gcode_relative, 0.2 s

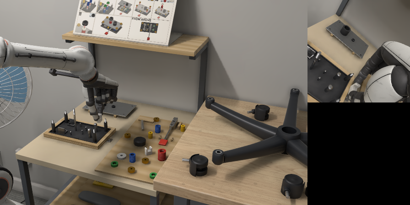R 549 -53 126, 0 -3 -100, 99 14 0, 7, tips 21 47 176, 22 86 178, 9 64 89, -15 61 79, -31 59 72. Base. Camera -494 -785 785, 81 39 -44, 43 -90 1

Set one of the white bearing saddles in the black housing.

G91 G1 X4.1 Y21.1 Z11.7 A0.2 B0.1 C13.2 S0.0
